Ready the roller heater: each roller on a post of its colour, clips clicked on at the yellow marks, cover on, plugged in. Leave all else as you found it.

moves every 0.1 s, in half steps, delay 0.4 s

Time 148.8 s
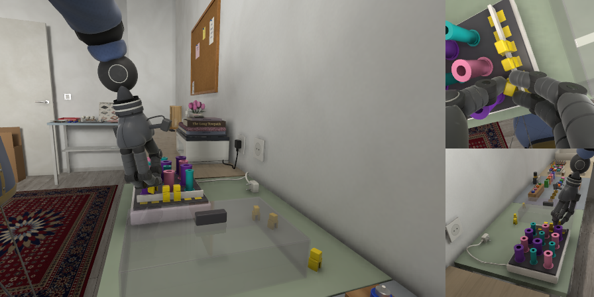C511 R457550389518597519491520403006t500470676i515495667m485501670e454434272

R542472515491468494500e497486510
R543476517491468494500e501492511
R545484516491466494500e505498512
R545494516492466492500
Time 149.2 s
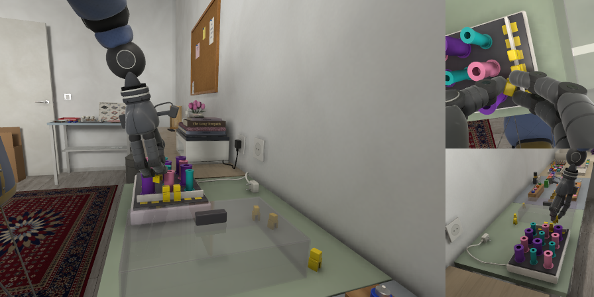C511 R462544391518597518507517402006t500470676i515495667m485501670e452432272

R541504517492468492500
R536522513493468494500
R530536512493472494500
R517540506495480495500
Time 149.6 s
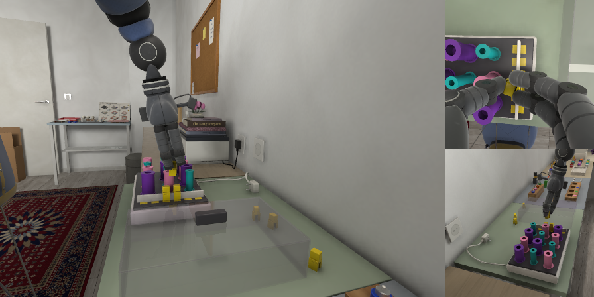C511 R472540394518597516532510406006t500470676i515495667m485501670e452429275

R505534503497488497500e513516507
R499516502
R496502501
R496498501
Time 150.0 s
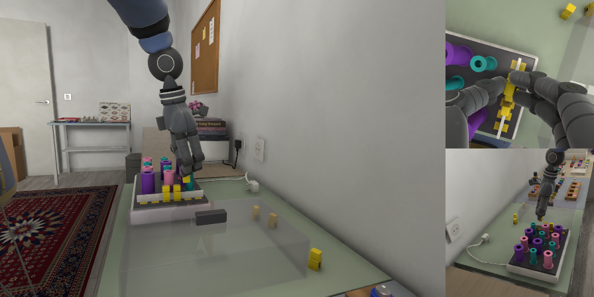C511 R480548397518597515554503416006t500470676i515495667m485501670e457433281

hold
hold
R498502499500504500500
R498508499501506502500
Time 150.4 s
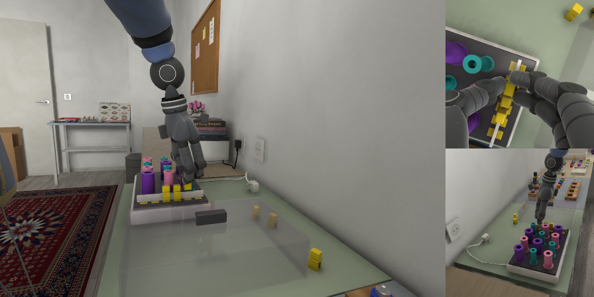C511 R480550397519597515556502417006t500470676i515495667m485501670e458433282

R498508501
R498508501500502500500
R498508501
R498510501
R498512501
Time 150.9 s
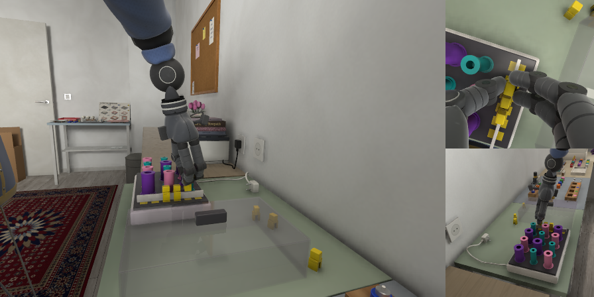C511 R480551397518597515554503416006t500470676i515495667m485501670e458434281

R498512501
R498508501
hold
hold
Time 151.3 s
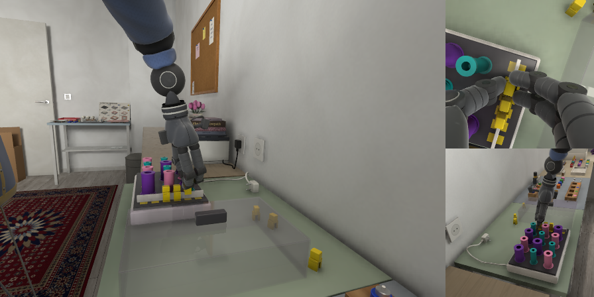C511 R480554397518597515553503415006t500470676i515495667m485501670e460436282

Rt500489500i500504503m500498501
Rm500495500
Rt500489500m500495500
R498498501t500495500i500502501m500495500
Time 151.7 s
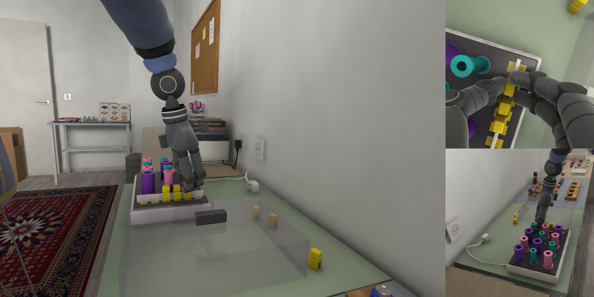C511 R480556397518597515553503415005t500470676i515495667m485501669e460436282

Rt500501500i500501501m500496500
Rt500503500m500498499
Rt500503500m500499498
Rm500501498
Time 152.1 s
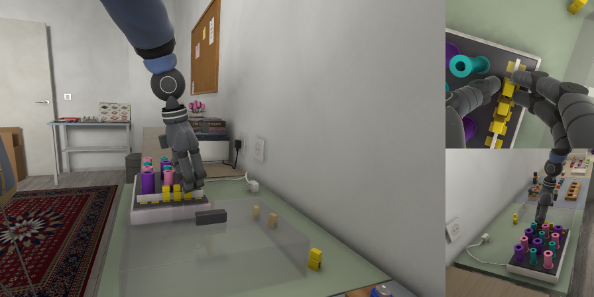C511 R480556397518597515553503415017t500460676i515499670m485499671e460437282

Rm500502499
Rm500502499
Rm500501500
Rm500500501
R498494501m500499501
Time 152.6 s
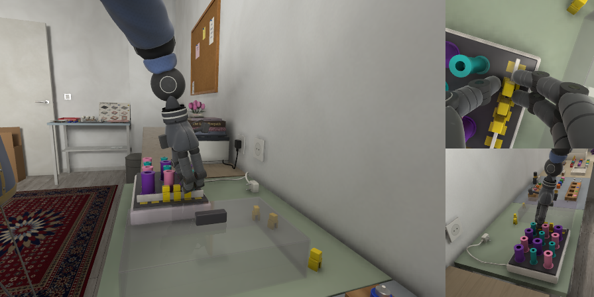C511 R480556397518597515553503415016t500462676i515500671m485500670e460437282

R498480501494500507500
R499466502491500512500
R502462499488500515500t500500501e495474526
R507468489485500519500t500499501
R512480478485500519500
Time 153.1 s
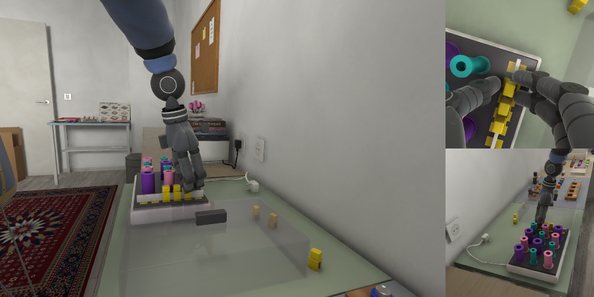C511 R480556397518597515553503415017t500462676i515500671m485501671e460437282

R514492471488500515500t500499500
R510502478494500509500t500499500
R502510492
R498514501
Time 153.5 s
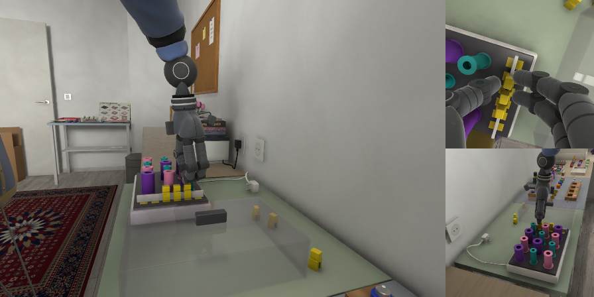C511 R481549395507600506553502415016t500461677i515500671m485500671e459431287

R497514503
R498520501
R498526499t500498501
R499530498t500498501
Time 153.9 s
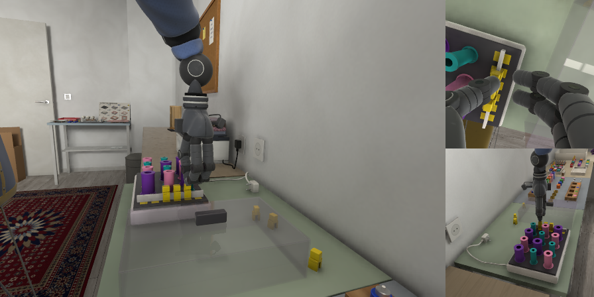C511 R483550391499600501553501415017t500461677i515500671m485500671e460432289

R501532498
hold
hold
R498530499
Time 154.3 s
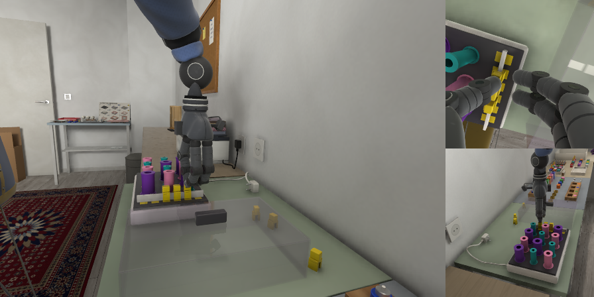C511 R483551391498600503553503415015t500463675i515500671m485500671e460433287

Rt500498502
R499526498
R499506498t500498502e499482527
R498484499
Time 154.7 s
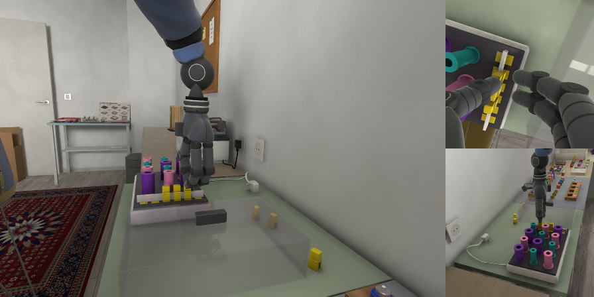C511 R483551391497600505553506416015t500462674i515500671m485500671e460435286

R498466501
R495454503493504494500
R496460501495514497500
R502474501497524497500
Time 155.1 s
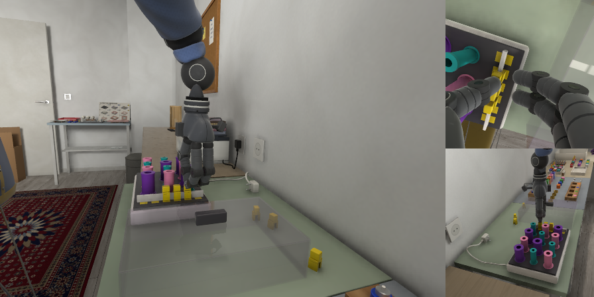C511 R483551391497600504553505416017t500461675i515500671m485500671e460434286

R508490502499532498500
R511498505501538498500
R515500506501538498500e507506506
R517502505499538496500
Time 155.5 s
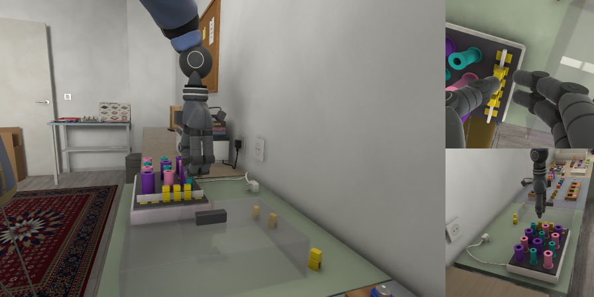C511 R483544391500600500549501413017t500461676i515500671m485500671e458429288

R515504504499538496500
R517504505501538496500
R519506505501538498500
R519508505501536498500
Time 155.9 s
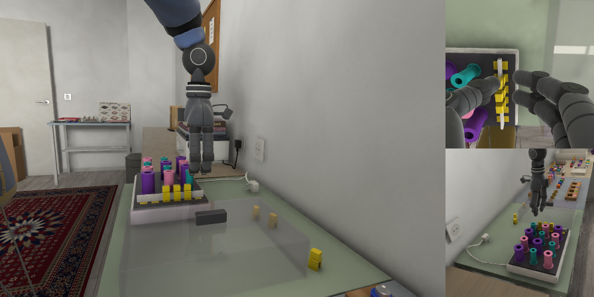C511 R486543391501600500524500403017t500461676i515500671m485500671e458429289

R519508505499536496500
R519506505499538496500e508508510
R519506507501538496500e503498513
R519508505501538496500e496484515
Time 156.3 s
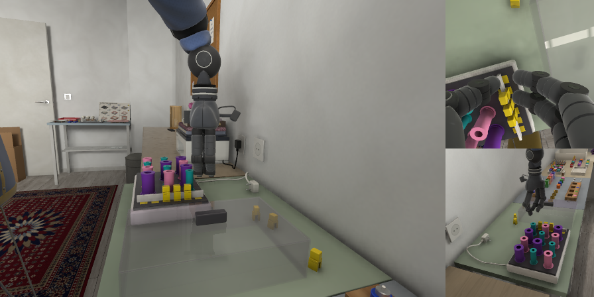C511 R492545392503600499491499400017t500461676i515500671m485500671e461432291

R521508506501538496500e498490514
R521508506501536496500e506506510
R521510506503536497500e511516507
R522510504503538497500
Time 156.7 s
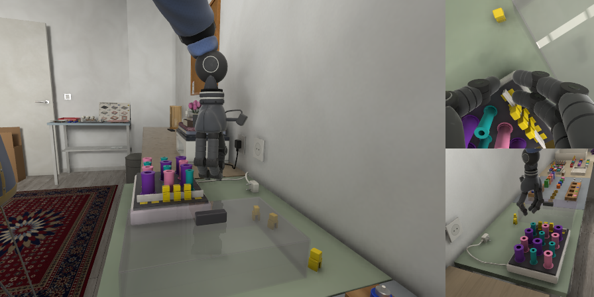C511 R496547393505600498467500406017t500461676i515500671m485500671e462432294

R522508504502538494500
R521510506502536494500
R521510507503536497500
R521510506503538497500
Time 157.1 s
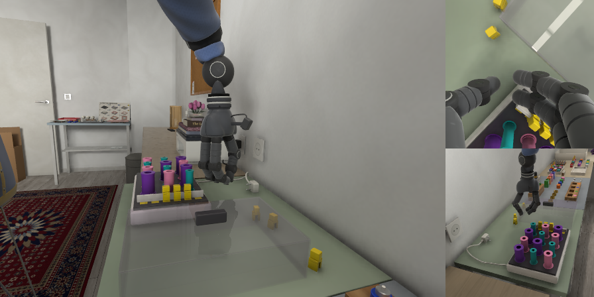C511 R502550394506600498438502421017t500461676i515500671m485500671e463432297

R519510505503538497500
R519510505503538495500e510512511
R519510505503538495500e510512511
R519510505503536495500
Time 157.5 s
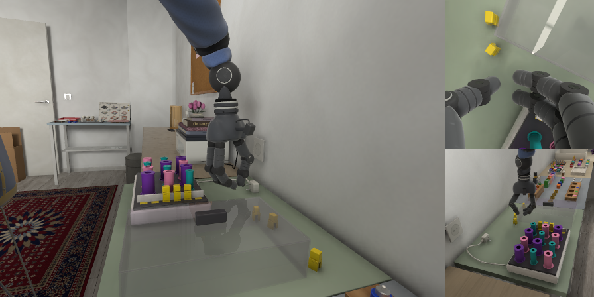C511 R507553395508600497419505442017t500461676i515500671m485500671e465436299

R519512505503536497500
R519512505503538497500
R517512505503538495500
R515512504503536495500
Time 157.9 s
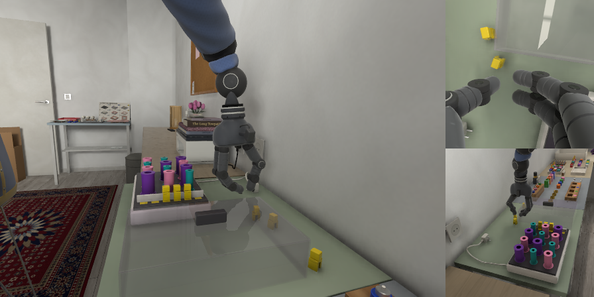C511 R512556396510599497406509468017t500461676i515500671m485500671e467439301

R515510506503536495500
R513510505503538495500e510516511
R509512504505538495500e509516506
R507512504505534495500
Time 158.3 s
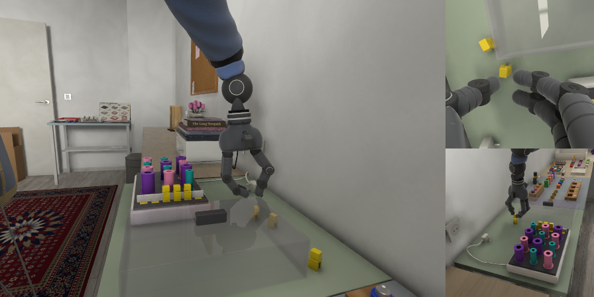C511 R516559396512599496401511493017t500461676i515500671m485500671e469442302

R504506501503520497500
hold
hold
R496496501500500500500
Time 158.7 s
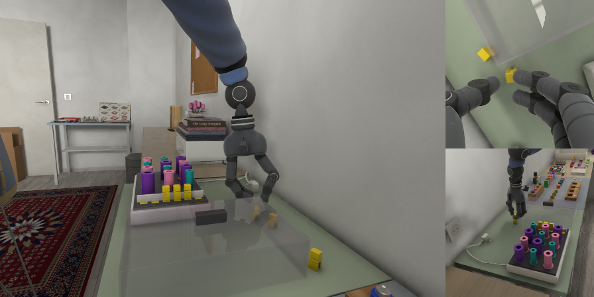C511 R520562397514599496404515525017t500461676i515500671m485500671e471446304

R496498501
R498506501500502500500
R498514501
R496520501498502499500
R496522501
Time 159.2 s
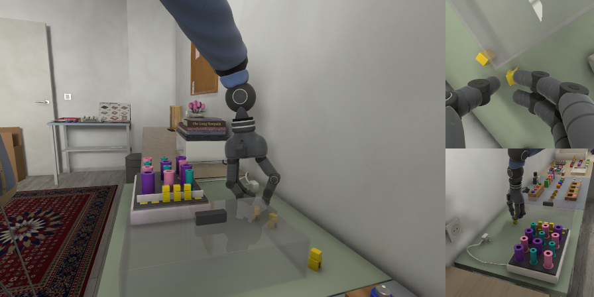C511 R520563397514599496406515531017t500461676i515500671m485500671e471446304

R498518501
R498510499
R498502499
hold
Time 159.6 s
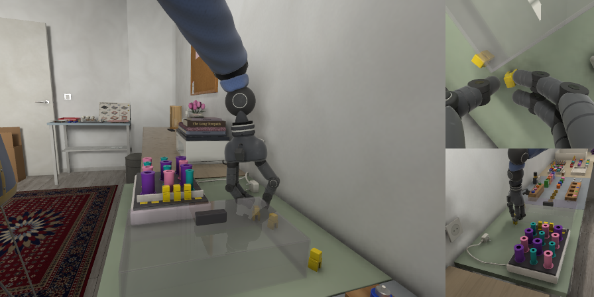C511 R520566397514599495407515532017t500461676i515500671m485500671e472448304

hold
Rt500507501i500496497m500496497
R498498501
Ri500497497
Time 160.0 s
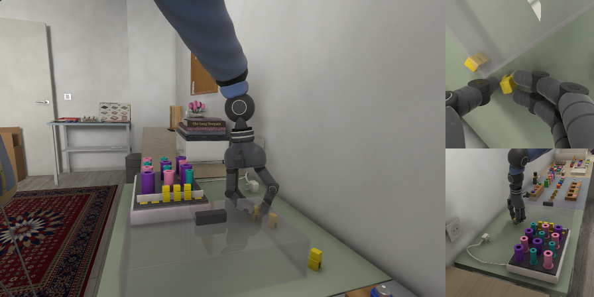C511 R520569397514599495407515532017t500461676i515500671m485500671e473450305

hold
Rt500503499i500498498m500499499
Rt500504499
Rt500505498i500497497
Rt500506498i500496497
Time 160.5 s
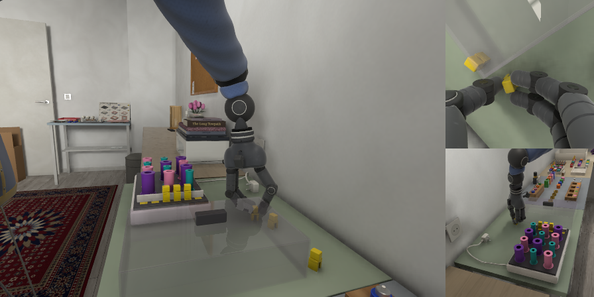C511 R520569397514599495407515532008t500467677i515497668m485497668e473450305

Ri500495497
Rt500506499i500493497
hold
hold
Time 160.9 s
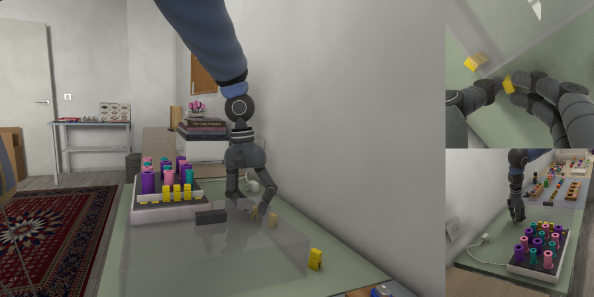C511 R520569397514599495407515532006t500468676i515497667m485496667e473450305

R498482501499496502500
R494470500499490502500
R484466500499480502500
R472468497499468504500e488480482
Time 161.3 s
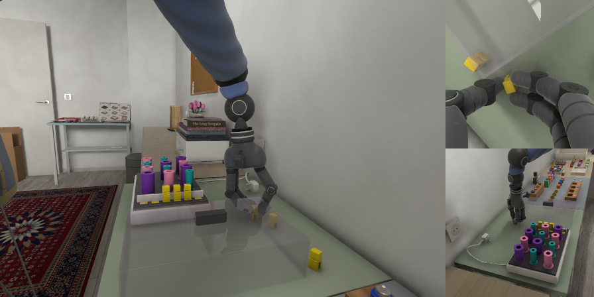C511 R520569397514599495407515532006t500469676i515497668m485496667e473450305

R464468497501464504500e485478478
R458466495501464504500
R452466494498462506500
R452466494499462504500
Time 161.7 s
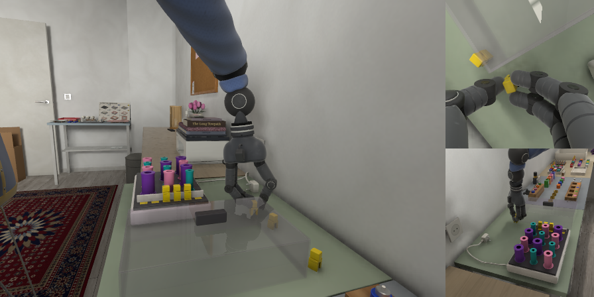C511 R518564397513599496403514521006t500469676i515497668m485496667e471446302

R450466495501464504500
R446466494501464504500
R446466494501464504500
R446468494501464504500e482484473
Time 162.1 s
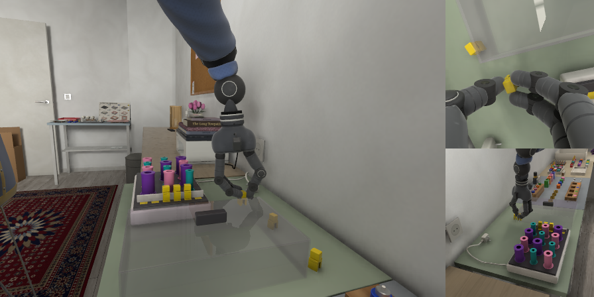C511 R509557396511599500401511493006t500469676i515497668m485496667e467441296

R446470494501464502500e480482472
R443472496501462502500
R444472494501462502500
R446474492501464502500
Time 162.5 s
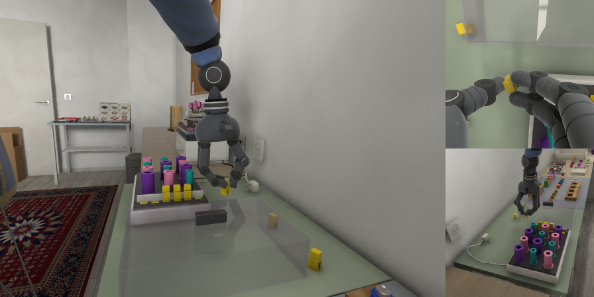C511 R497550394508600503406509466006t500469676i515497668m485496667e463437289

R446478494501464502500
R443480496501464502500
R446482494504464501500e483496471
R446486494504462501500e481496468
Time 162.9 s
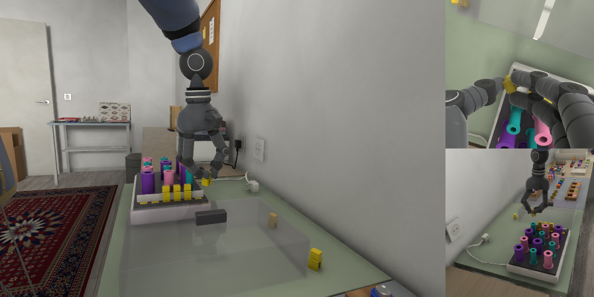C511 R486545393506600507420509441006t500469676i515497668m485496667e459434282

R448490495504462501500
R450496495502464501500
R452502494502464501500
R454510494504464501500
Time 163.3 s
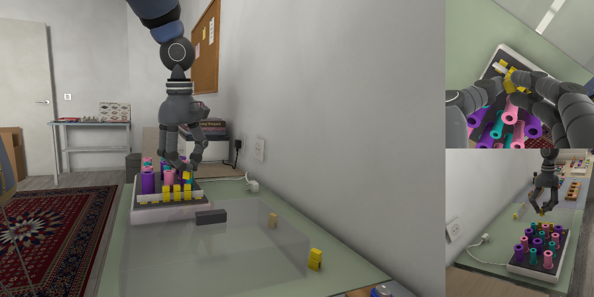C511 R474541391503599510440510421006t500469676i515497668m485496667e455432277

R460524496506464500500
R466536497504466499500e505526481
R478540498502472499500e509524490
R487536501502482499500e508524492
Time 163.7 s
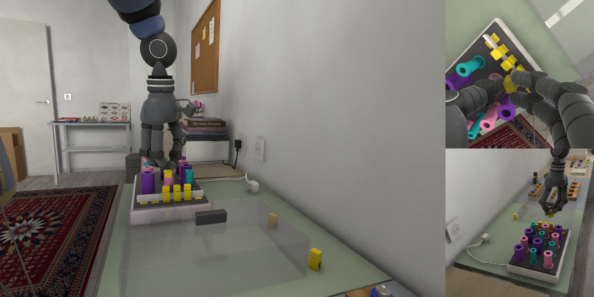C511 R465541390501599512461512409006t500469676i515497668m485496667e453432273

R496520501502492501500
hold
hold
hold
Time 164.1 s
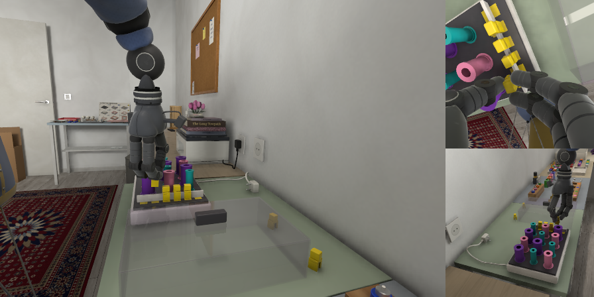C511 R457548389498599515485515402006t500469676i515497668m485496667e454437270

R497502503496498493500
R499506504493498486500
R499508504
R498508501
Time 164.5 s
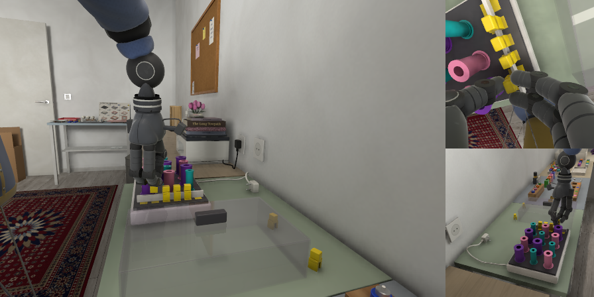C511 R457551389497599516489516402006t500469676i515497668m485496667e455438270

R498508499
R498510499
R498512501
R498512501
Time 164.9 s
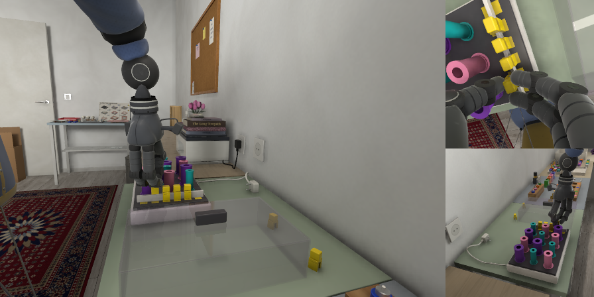C511 R457552389503599513490514401006t500469676i515497668m485496667e456437274

R498508501
hold
Rt500499501i500499499
R498498501498500499500i500498498
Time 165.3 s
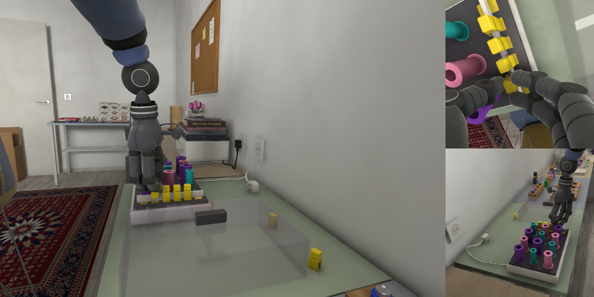C511 R457555389503599513490514401006t500469676i515497668m485496667e457438274

Ri500497498
Rt500489500i500500501m500504503
Ri500502503
Rt500490499i500504503
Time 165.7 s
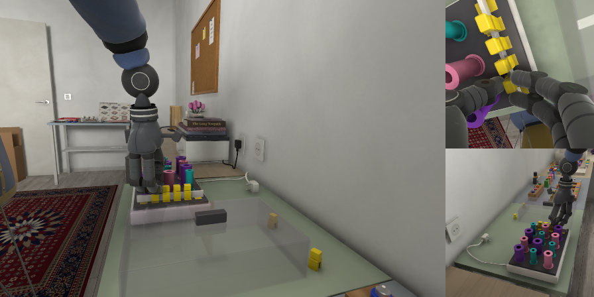C511 R457556389503599514490514401006t500468677i515497668m485496667e458439274

Rt500498499i500503502
Rt500502500i500503502
Ri500503502
Rt500502500i500503501
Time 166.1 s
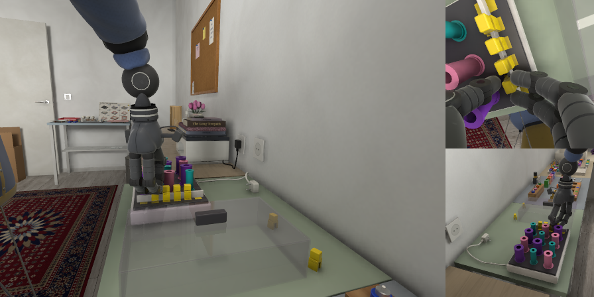C511 R457556389503599513490513401016t500459677i515497669m485499669e458439275

hold
Rt500501500
hold
Ri500501500
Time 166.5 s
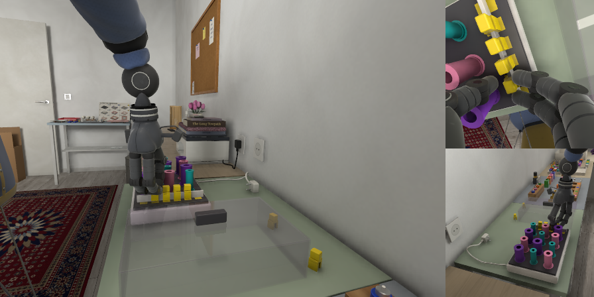C511 R457556389503599513490513401019t500458677i515499670m485500670e458439275

Ri500500501
Ri500499500
R498496501i500498500
R497482503496500501500
R498468501491500502500e494472517
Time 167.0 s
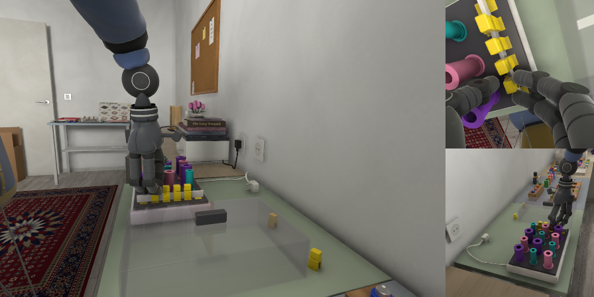C511 R457556389503599513490513401018t500459677i515500669m485500670e458439275

R497462497489500503500i500501500e491466520
R495466486487500503500i500501501
R497478470487500503500i500502501
R496490462489500503500i500501501
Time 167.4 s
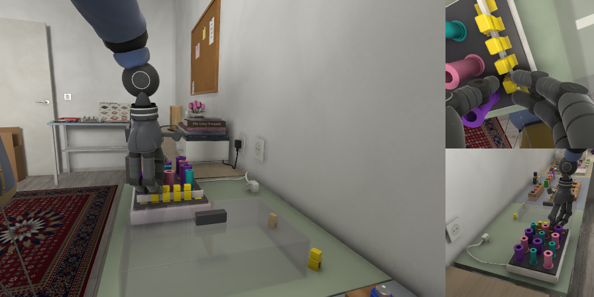C511 R457554389503599511490511401017t500460677i515498669m485500670e457435277

R497502472
R496510491
R498514501
R497514503
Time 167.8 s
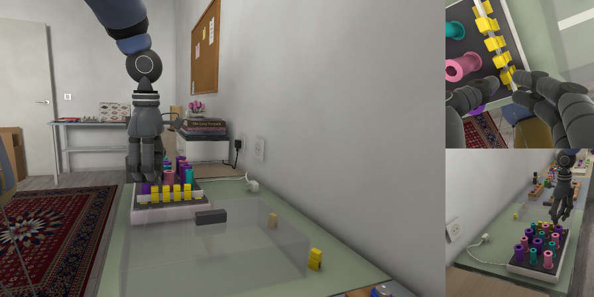C511 R457549386501600503490503401018t500460677i515499670m485500670e455431279

R498520501
R498524499t500499501
R499528498
R497532497e511506520
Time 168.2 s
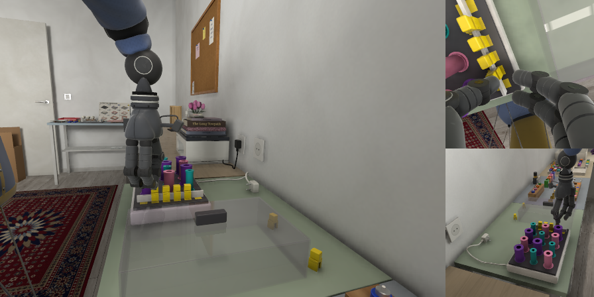C511 R457550382500600501490501400017t500461676i515500671m485500670e455432277

R497532497491500502500e514502526
hold
R497530497
Rt500498501
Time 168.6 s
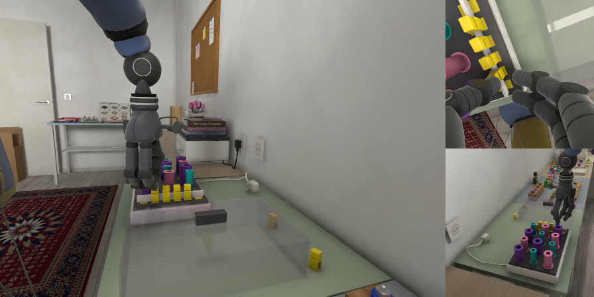C511 R457551382501600504490504401015t500462675i515500671m485500670e455434275

R497526497
R497506497
R497482497
R496464501
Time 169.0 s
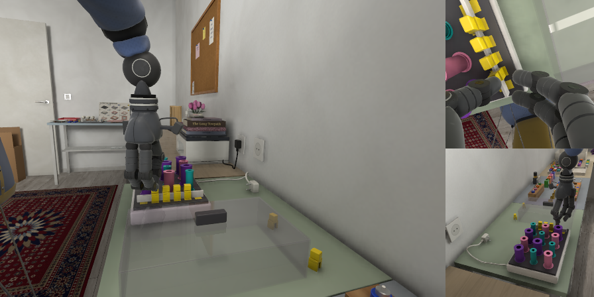C511 R457551382501600505490505401015t500463674i515500671m485500670e455434274

R493448502
R494430500e476462498
R496416501e467458491
R498402501e463456490
